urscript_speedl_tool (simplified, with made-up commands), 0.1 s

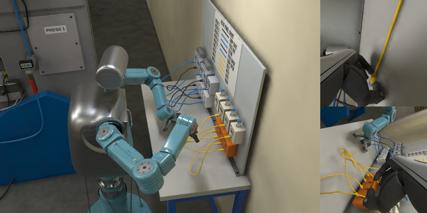R 147 984 1044, 46 88 6, -14 0 99, 12, tips 17 28 106, 18 66 107, 6 43 74. L 85 1244 1467, -10 79 61, -99 0 -16, 12, tips 17 -28 106, 17 -66 108, 6 -44 74. Base. Camera 1245, -1 61 79, 100 2 0

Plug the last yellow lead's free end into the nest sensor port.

right: speedl(in_tool([0.000, 0.000, 0.000, 0.00, 0.00, 0.00]), a=5)
right: rq_move(224)
right: set_thumb([0.000, 0.000, 0.000])
right: set_index([0.000, 0.000, 0.000])
right: set_middle([0.000, 0.000, 0.000])
left: speedl(in_tool([0.000, 0.000, 0.000, 0.00, 0.00, 0.00]), a=5)
left: rq_move(225)
left: set_thumb([0.000, -0.015, -0.001])
left: set_index([-0.005, 0.017, 0.004])
left: set_middle([0.000, 0.000, 0.000])
set_base([0.000, 0.000, 0.00])
